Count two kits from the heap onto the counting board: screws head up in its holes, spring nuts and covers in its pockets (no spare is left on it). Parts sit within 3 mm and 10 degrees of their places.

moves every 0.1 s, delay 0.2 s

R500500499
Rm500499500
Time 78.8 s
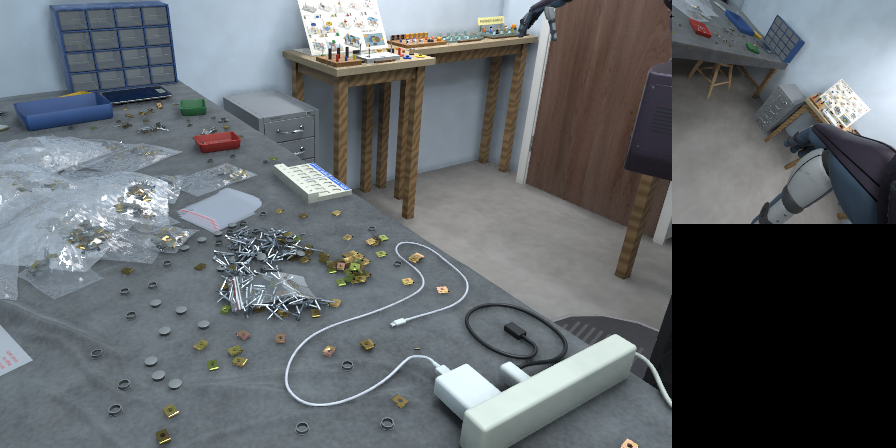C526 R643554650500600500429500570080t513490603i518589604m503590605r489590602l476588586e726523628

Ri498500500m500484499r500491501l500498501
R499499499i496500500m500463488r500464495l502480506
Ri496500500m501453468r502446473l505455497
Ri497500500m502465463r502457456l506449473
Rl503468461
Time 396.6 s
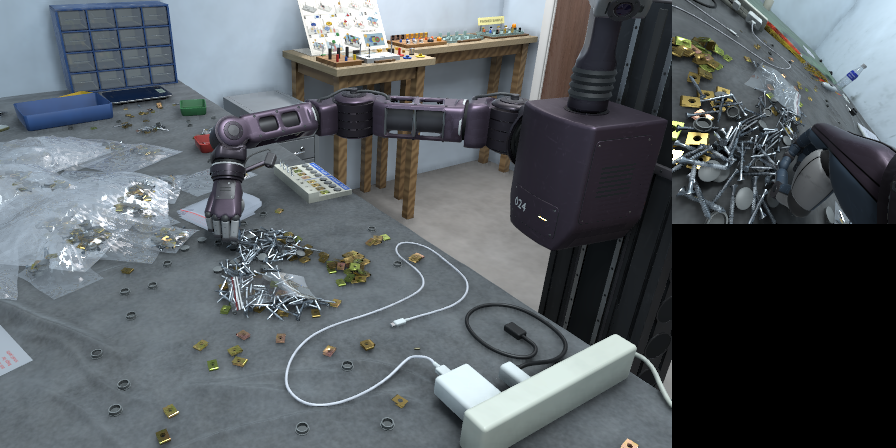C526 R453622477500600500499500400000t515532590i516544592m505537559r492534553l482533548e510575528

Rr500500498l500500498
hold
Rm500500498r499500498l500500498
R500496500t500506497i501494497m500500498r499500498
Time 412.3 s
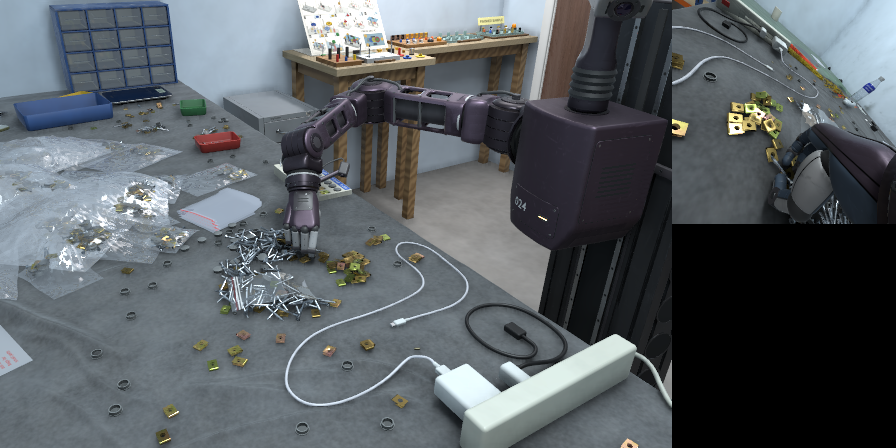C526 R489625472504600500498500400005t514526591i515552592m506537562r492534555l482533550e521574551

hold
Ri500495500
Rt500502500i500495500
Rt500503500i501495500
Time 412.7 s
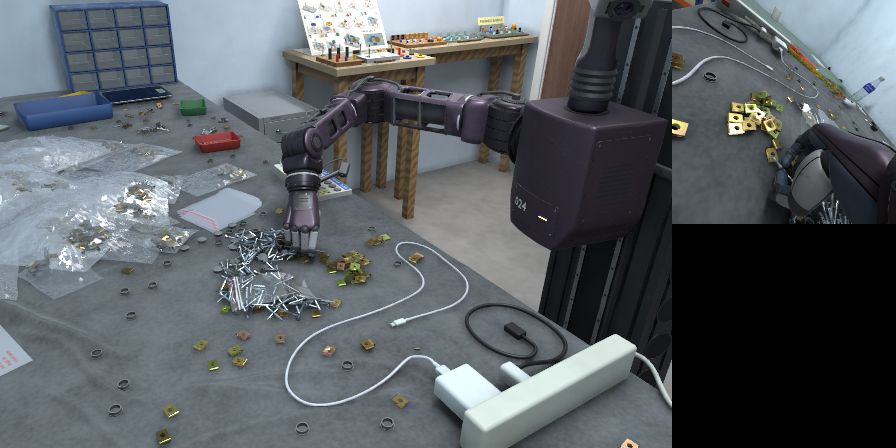C526 R489625472504600500498500400000t514532591i515548592m506537562r492534555l482533550e521574551

Rt500499499i500499499
Rt501502498i501498498m500500499r500500499l500500499
Rt501505496i501496496m500500497r500500497l501500498
Rt501506497i501495497
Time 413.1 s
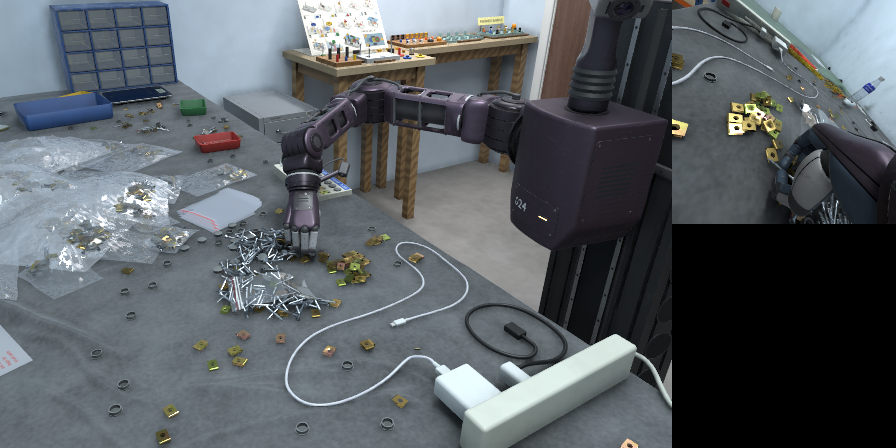C526 R489625472504600500498500400000t515532590i516545591m506537562r492534555l482533550e521574551

Ri501495497m500500497l501501498
Ri501495498m500500497r500500498l501500498
Rt501505498r500500498
Rm500500497r500500498l500500498
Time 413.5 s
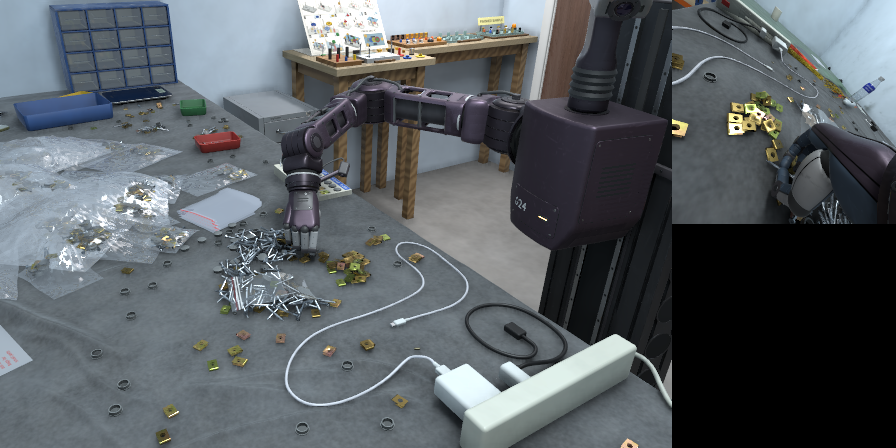C526 R489625472504600500498500400000t515533589i517544591m506537558r492534552l483533547e521574551

Rr500500498l500500498
hold
R500499499t501504498i500496498m500500498r500500498l500500498
R499497499r500501498
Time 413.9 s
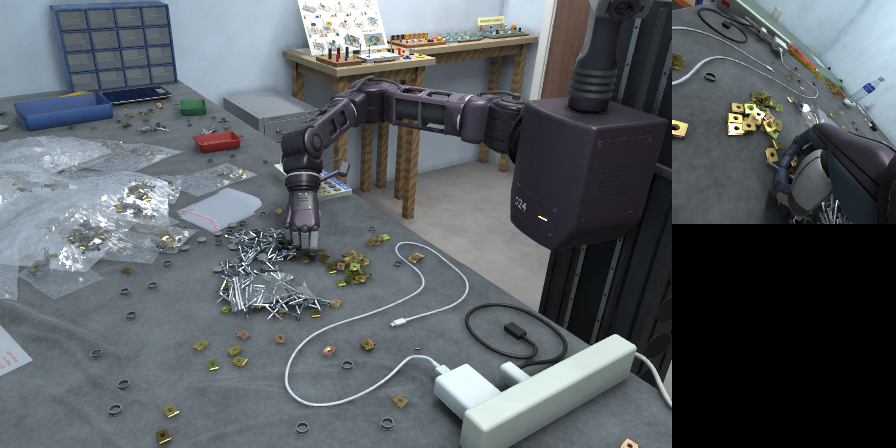C526 R489625472504600500498500400000t515533590i517544591m506537555r492534550l482533545e521574551

R498492499501500500500m500501498l500501499
R496487499t500503499i500497499
R494482499r499501499
R492478500l500501499
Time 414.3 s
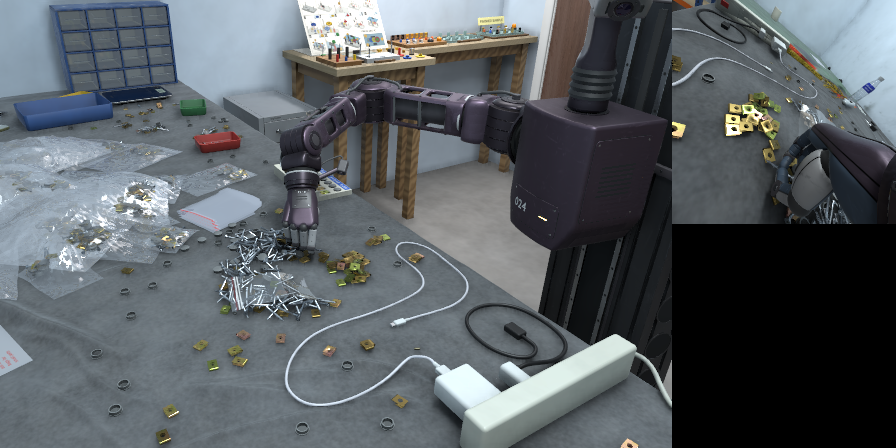C526 R488623472504600500498500400000t515533590i516544591m506538553r492535548l482534544e520573550

R492478500t501504498i501496498r500501499
R495485499r500501500l500501500
hold
Rt500504498m500500501
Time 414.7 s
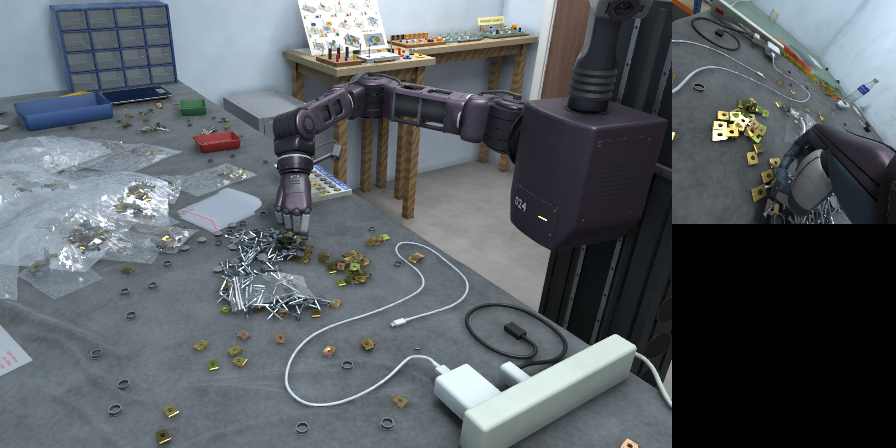C526 R485615472504600500498500400000t515533590i516544592m506538553r492536547l482535543e519571549

R501499500
hold
R501496500500500501500
R501492500499500502500
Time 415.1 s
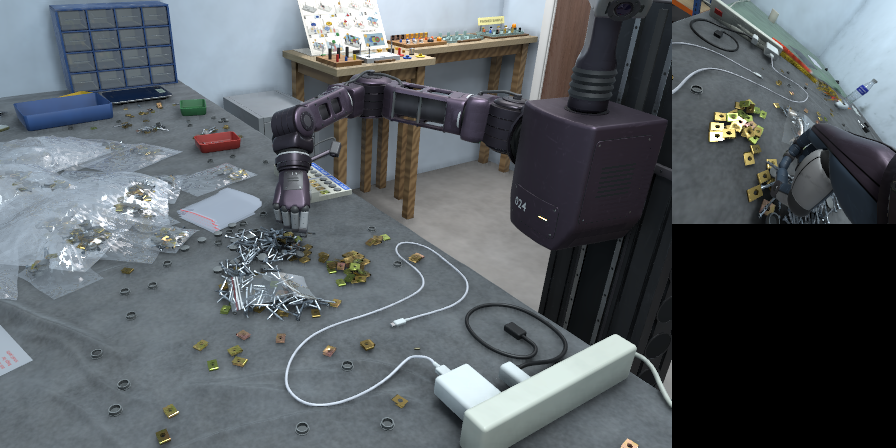C526 R485615472504600501498501400000t515533590i516544592m506538554r491536548l482535543e519571549

R501485502499502506500
R501479506500503512500
R500476519501505516500e518488524
R499477535501505518500e527491534
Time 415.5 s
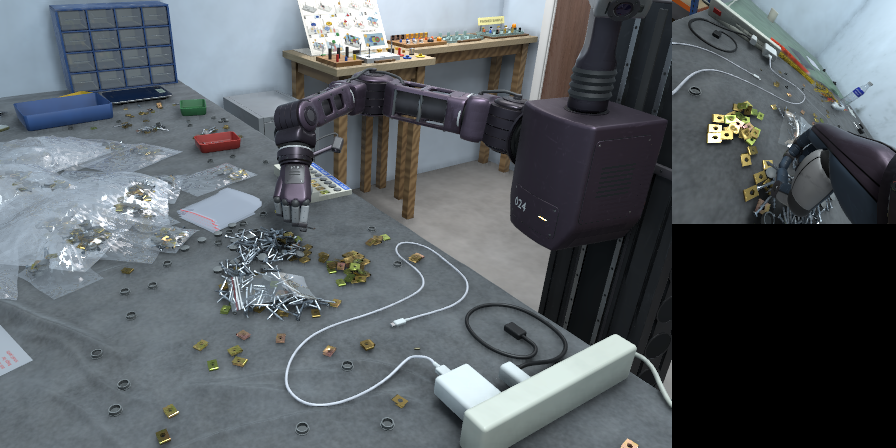C526 R485611473497600500496500400000t515533590i516544592m506538554r491536548l482535543e521569552

R497484550501505517500
R497493558501504517500
R496499560502505517500
R495500561502505518500
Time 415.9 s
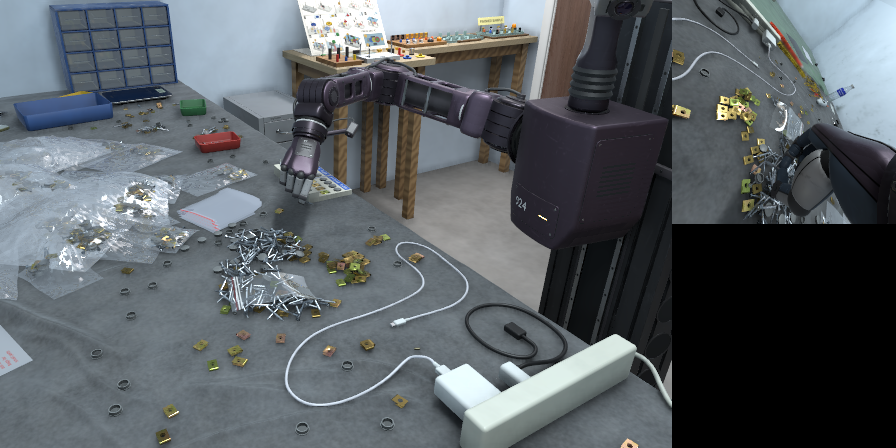C526 R483604490474597502490500400000t515533590i516544592m506538554r491536548l482535543e533568565

R495500561503505517500
R496500560503505517500
R496500560503505517500
R495500560503505517500
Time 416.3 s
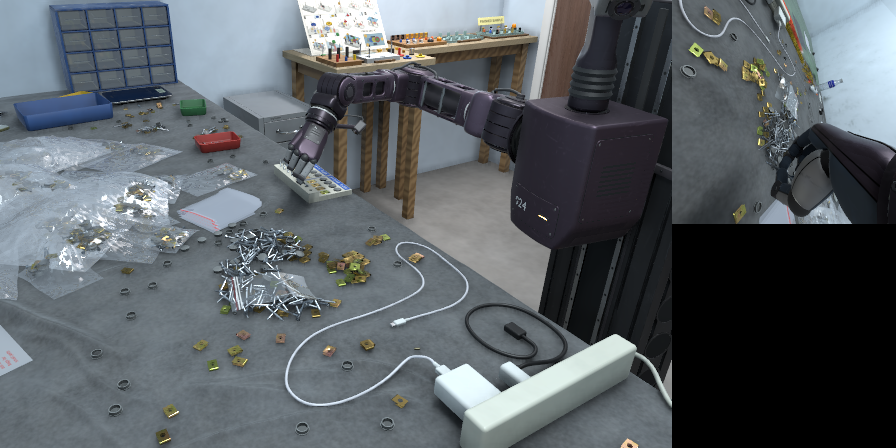C526 R481604517450586508483500402000t515533590i516544592m506538554r491536548l482535543e552573578

R495504556504505517500e544513514
R496509549504505517500e539513510
R498514536504505517500e533512507
R499517523504505517500
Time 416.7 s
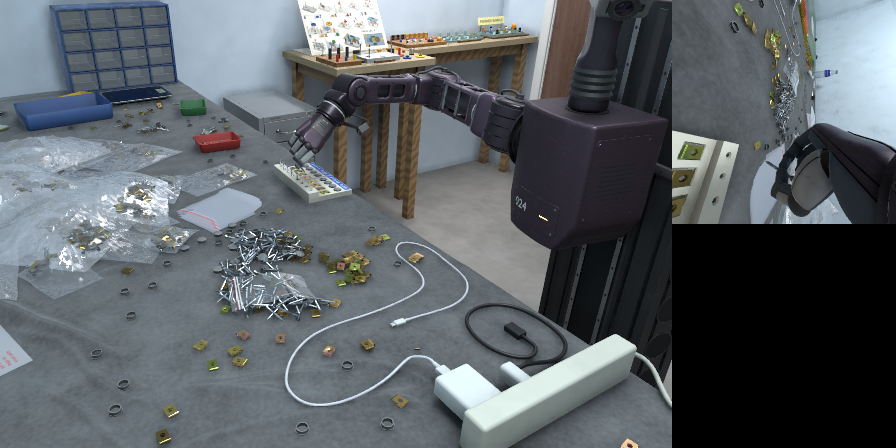C526 R479605536435575515477500403000t515533590i516544592m506538554r491536548l482535543e568578583

R500518511505505517500
R500515504505505516500
R501510500504503512500
hold
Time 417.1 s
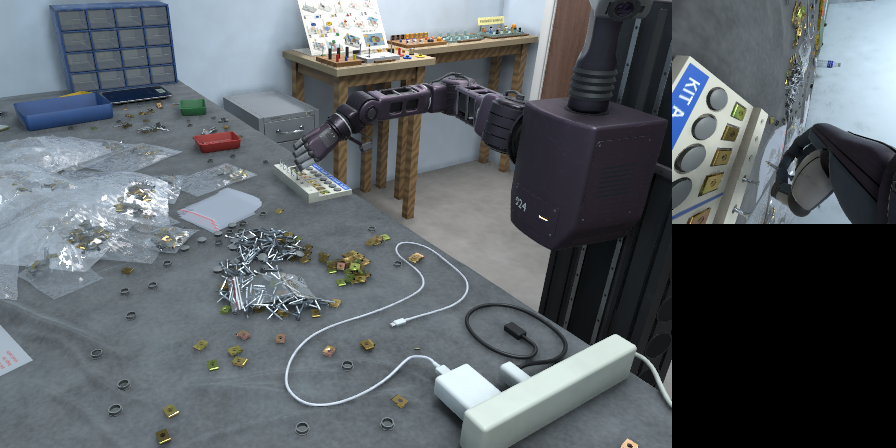C526 R478611543421556525470500405000t515533590i516544592m506538554r491536548l482535543e577580585

hold
hold
hold
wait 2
R499500498
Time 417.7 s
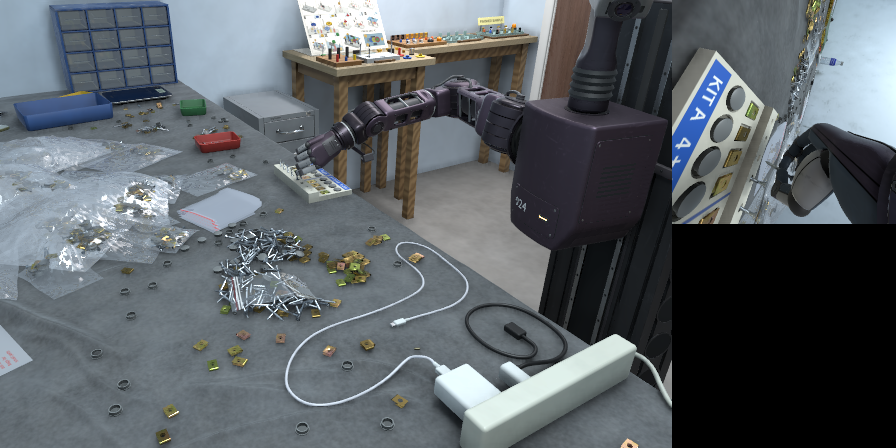C526 R479612543419553526470500405000t515533590i516544592m506538554r491536548l482535543e578581585

hold
hold
R500500499
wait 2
R500502499
R500504500
R501505500
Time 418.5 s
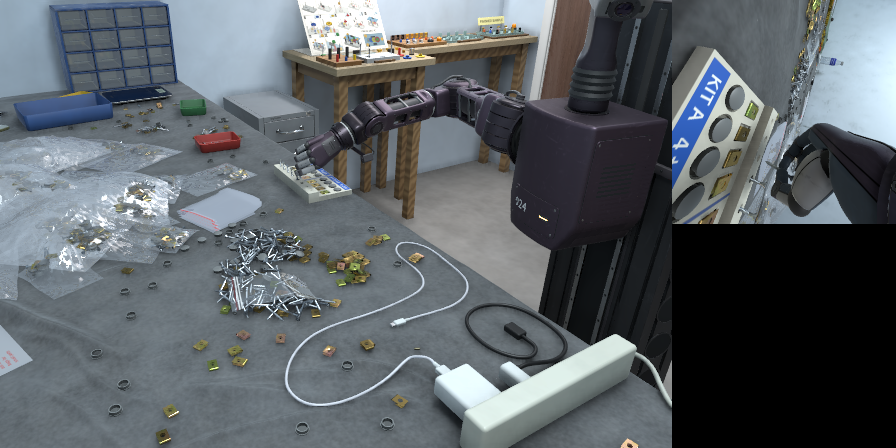C526 R478612543419553526470500405000t515533590i516544592m506538554r491536548l482535543e578581585

R502506500
R502506499
R502506498
R503504497
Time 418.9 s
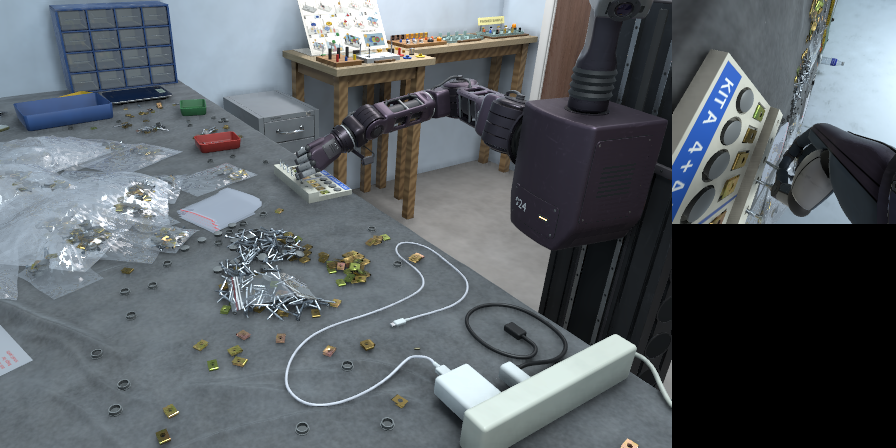C526 R479614543419553526470500405000t515533590i516544592m506538554r491536548l482535543e578581585

R504504497
R505503498
R504504498
R503504498
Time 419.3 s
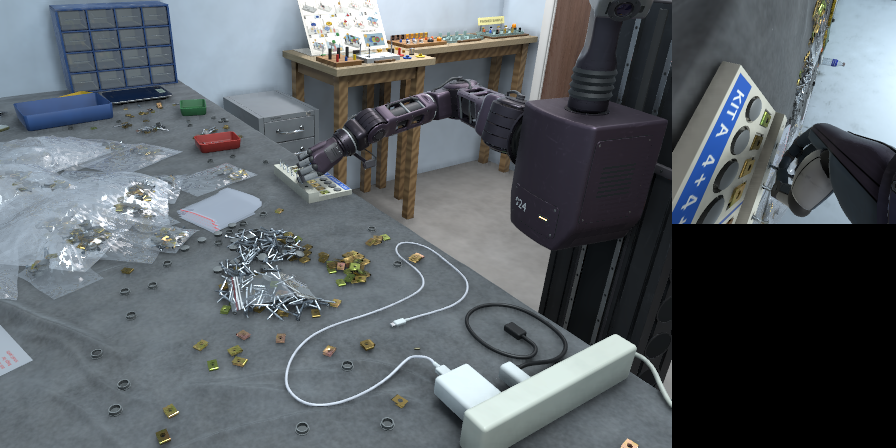C526 R480616542419553526470500405000t515533590i516544592m506538554r491536548l482535543e579582585

R501504498
hold
hold
hold
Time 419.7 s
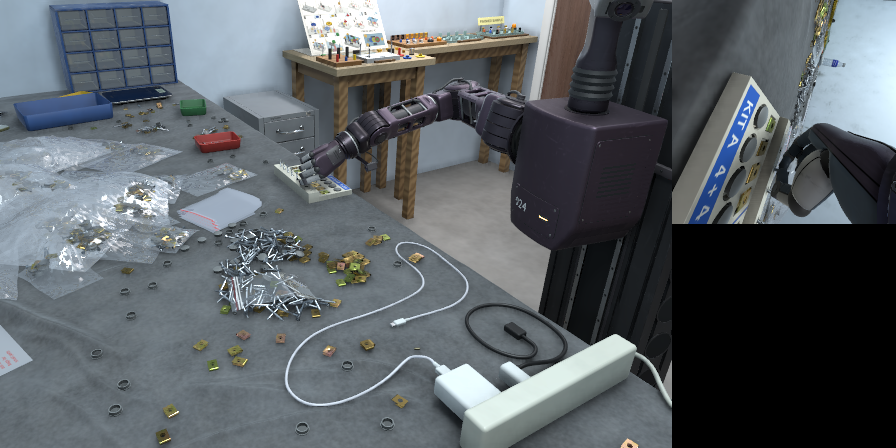C526 R481617542419553526470500405000t514533590i516544592m506538554r491536548l482535543e579582585

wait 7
Rt502504498
hold
hold
hold
hold
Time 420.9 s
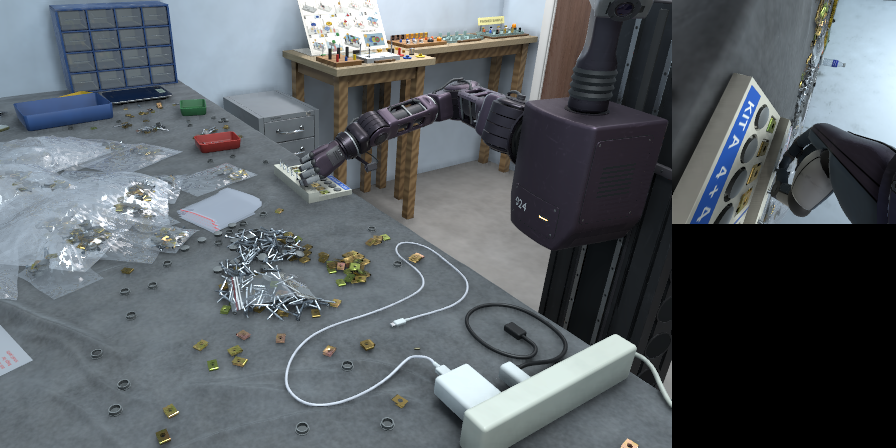C526 R481617542419553526470500405000t515533590i516544592m506538554r491536548l482535543e579582585

hold
hold
hold
hold
hold
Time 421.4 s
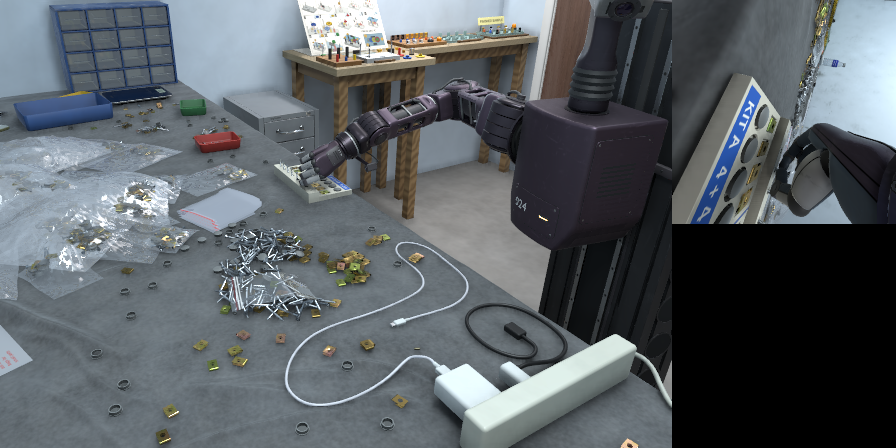C526 R481617542419553526470500405000t516533590i516544592m506538554r491536548l482535543e579582585

hold
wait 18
Rt500502499i500498498
Rt500501500i500499500
Rt500498500i500502500
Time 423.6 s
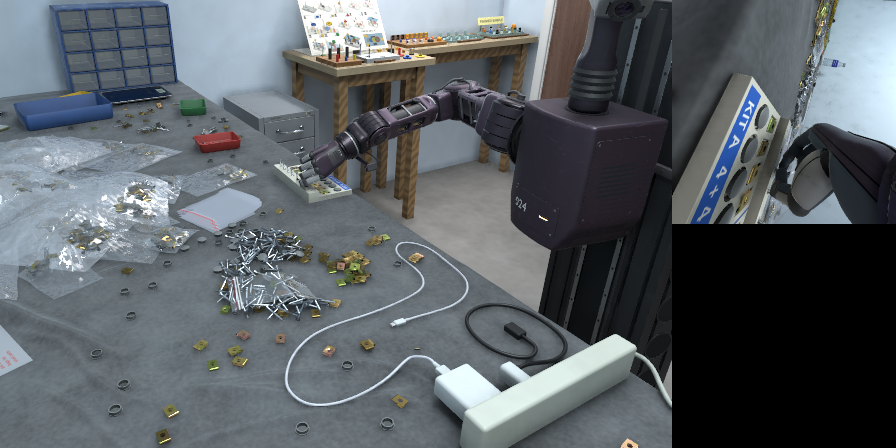C526 R481617542419553526470500405000t515533590i516544592m506538554r491536548l482535543e579582585

Rt500496500i500504500
Rt500495500i500506500
Rt499497500i499505500m500499504r500498502l501498502
Rm500500505r500498503l500499502
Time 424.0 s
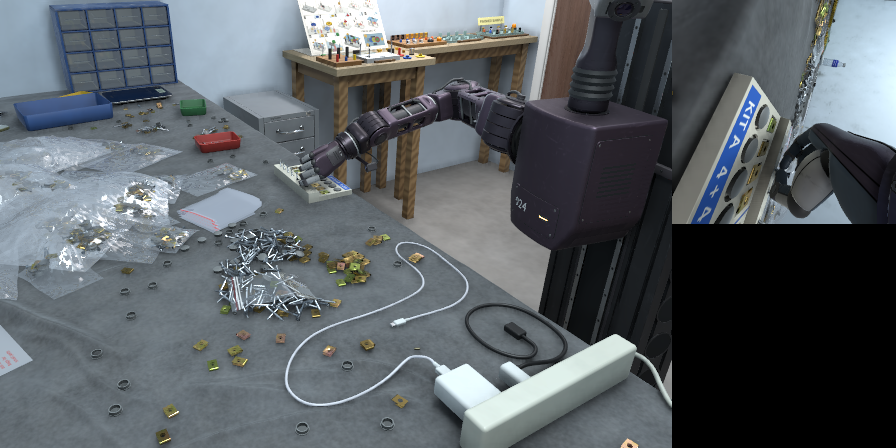C526 R481617542419553526470500405001t515529590i516548592m506538554r491536548l482535543e579582585

Rm500500505r500499506l500499505
R500499499m500500505l500499504
Rr500500503
R500496499r500500502
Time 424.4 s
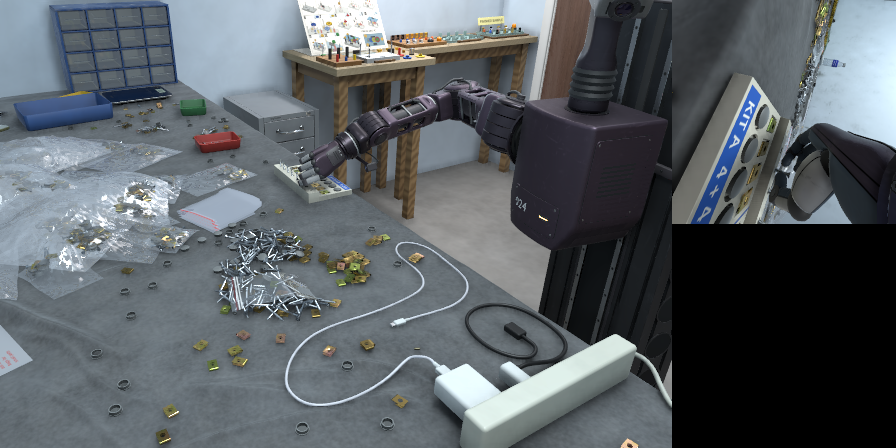C526 R481617542419553526470500405003t515528590i515551592m506537560r492534553l482533548e579582585

R499491499l501500501
R498486497499503499500
R495484494498508496500r500500501
R493483492497513493500
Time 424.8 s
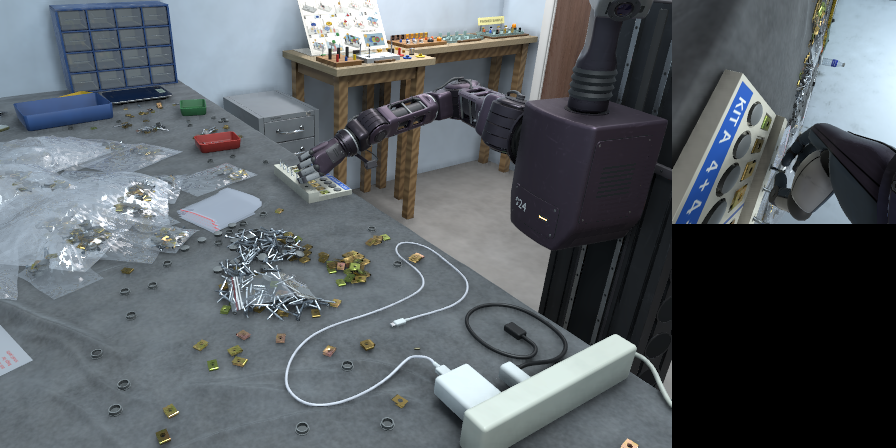C526 R480614542420554527468500405003t515528590i515551592m506537562r492534555l482533550e579582585

R490484490496517491500
R488486488496518491500
R485487486495518491500
R484490484495518492500
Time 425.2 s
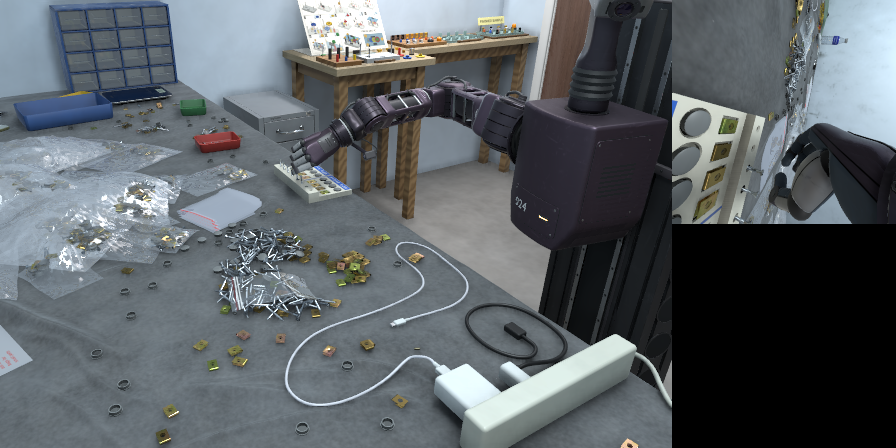C526 R477608539434564539449500414003t515528590i515551592m506537562r492534555l482533550e570581584

R484492482494518492500
R485495480494518493500
R485496479494518493500
R487498479493517493500e464482479
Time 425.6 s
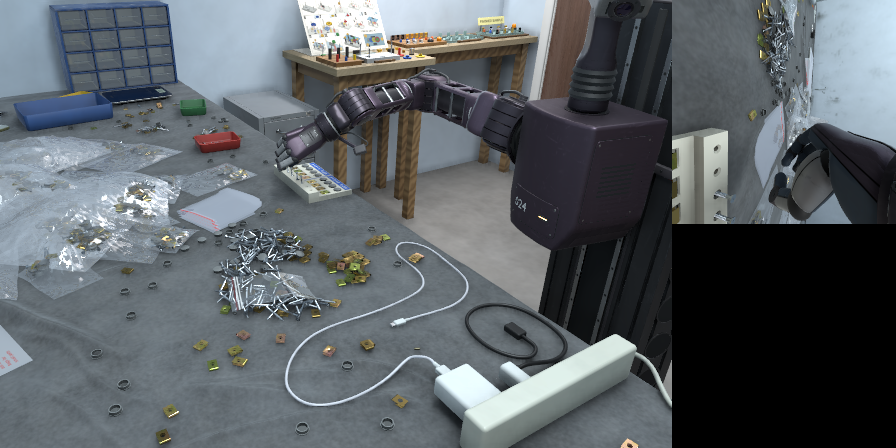C526 R472606533449573546432500427003t515528590i515551592m506537562r492534555l482533550e555575579

R488499478492518493500e466482479
R490499478492518494500e470482479
R492500477492517495500
R493499477492517495500
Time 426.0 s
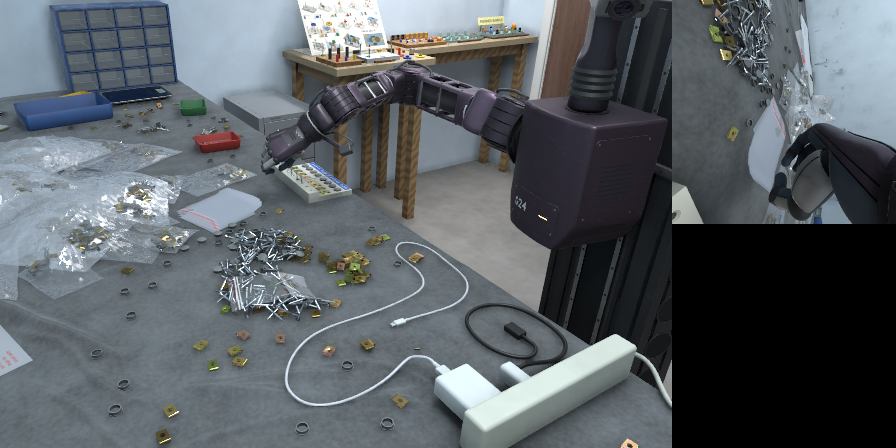C526 R467606525469582548415500447003t515528590i515551592m506537562r492534555l482533550e541568571

R495499476491517495500
R498499475491518496500e479487478
R500499476491518497500e482484478
R502499477491518497500e485480478
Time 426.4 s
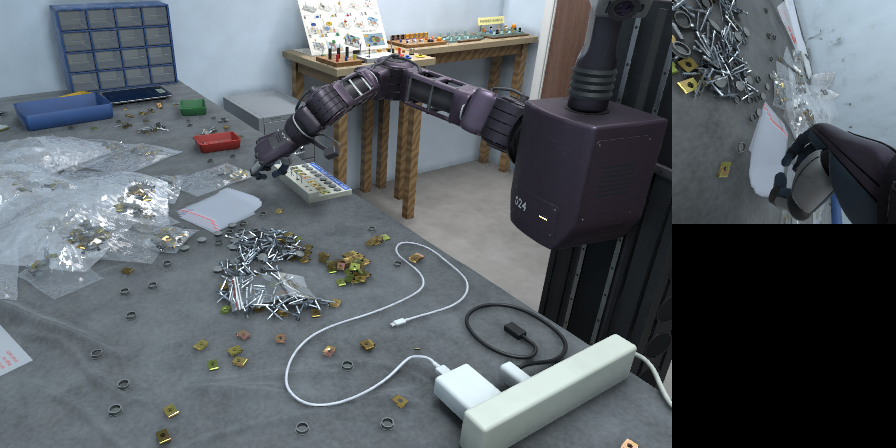C526 R465606516485589543405500467003t515528590i515551592m506537562r492534555l482533550e531563563

R504499477490517498500e487482479
R507499477490517498500e490484482
R508499478490517499500e491485482
R509500479490518499500e492484481
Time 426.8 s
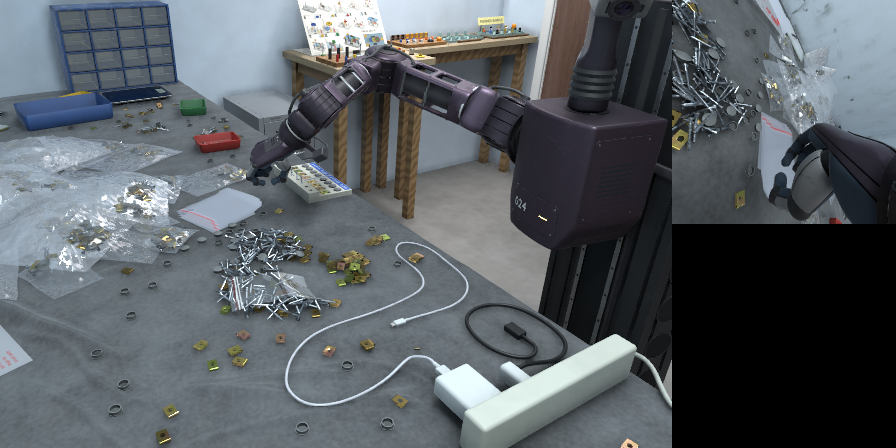C526 R467606508495594535401500487003t514528590i515551592m506537562r492534555l482533550e526556554

R510501479490518500500e494482482
R511502481490518501500e495484483
R511503483490517501500e497487487
R511504486490518502500e498489489
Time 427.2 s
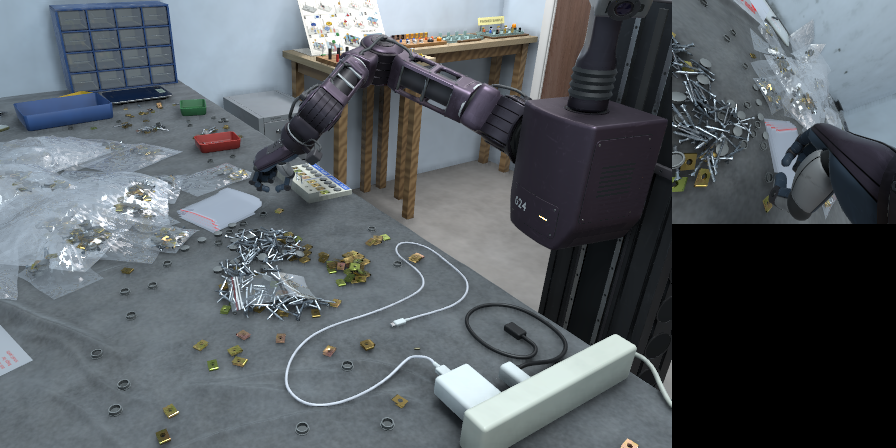C526 R470607500502597523401500511003t514528590i515551592m506537562r492534555l482533550e523550547

R510506488490518502500e498489488
R509506490490518503500e499489489
R507507492490517503500e500489491
R506507494490517504500e500490491
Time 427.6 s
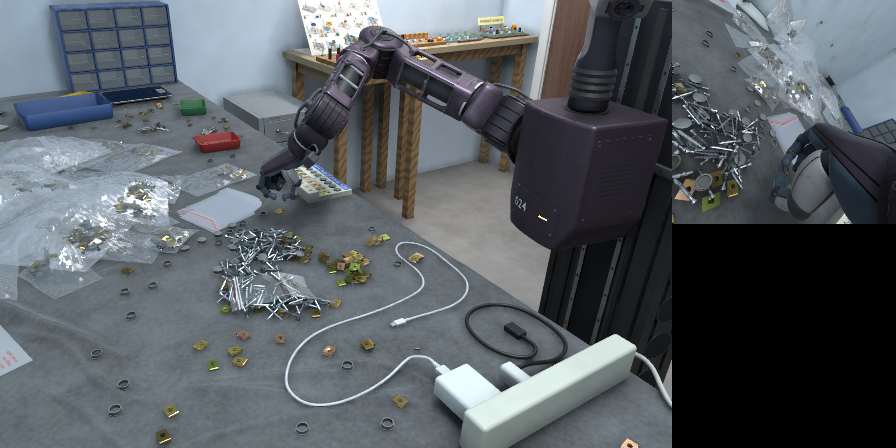C526 R474609495503600509406500533003t515528590i515551592m506537562r492534555l482533550e522546543

R505507495491518505500e499491489
R504508497492517505500e500490490
R504509498493515504500e499494491
R503508498495511503500e498498494
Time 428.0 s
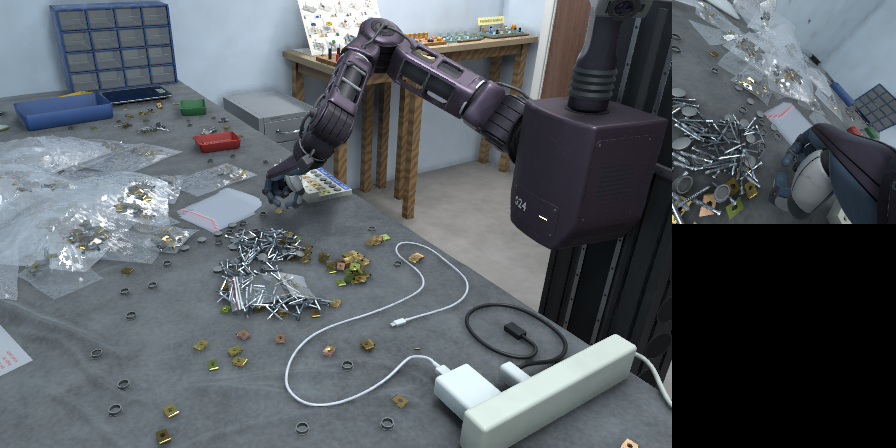C526 R475613493498600497416500554003t514528590i515551592m506537562r492534555l482533550e522542539

R502505499
R501502499499502501500
hold
hold
